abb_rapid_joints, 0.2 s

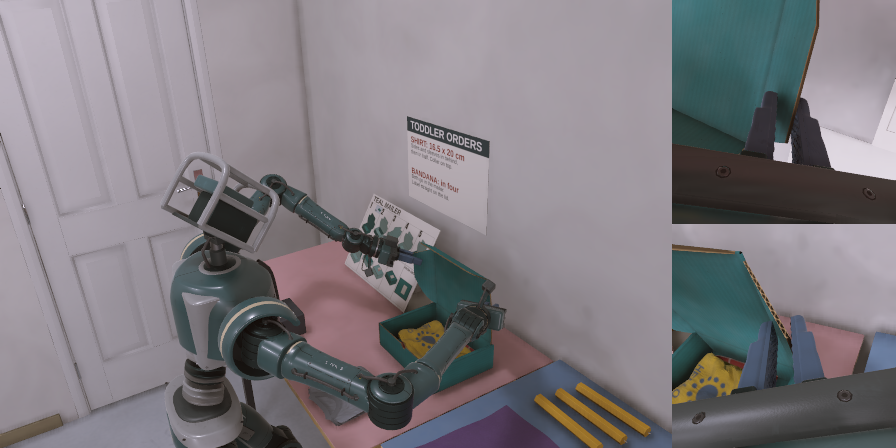R joints 77 62 -78 90 -79 21 -18, 648 -260 234, 78 53 -33, 56 -83 0, 14. L joints 116 31 -133 98 0 -22 -60, 640 69 231, 80 -50 -34, 53 85 -1, 14. Torso joints 359. Base. Camera -196 -1232 1055, 37 84 -41, 90 -43 -8
T_ROB_R: MoveAbsJ [77.2,61.7,-78.0,90.1,-79.3,21.1,-17.7], vmax, fine, tool0;
T_ROB_R: g_MoveTo 13.7;
T_ROB_L: MoveAbsJ [116.3,30.7,-132.5,98.5,0.3,-22.0,-59.7], vmax, fine, tool0;
T_ROB_L: g_MoveTo 13.7;
Set_torso [358.5];
Set_base [0.0,0.0,0.0];

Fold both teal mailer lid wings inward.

T_ROB_R: MoveAbsJ [77.6,62.4,-78.8,91.8,-81.1,20.5,-15.1], vmax, fine, tool0;
T_ROB_R: g_MoveTo 12.7;
T_ROB_L: MoveAbsJ [116.6,30.7,-132.6,99.8,0.7,-23.0,-59.6], vmax, fine, tool0;
T_ROB_L: g_MoveTo 12.6;
Set_base [-0.1,0.2,0.0];
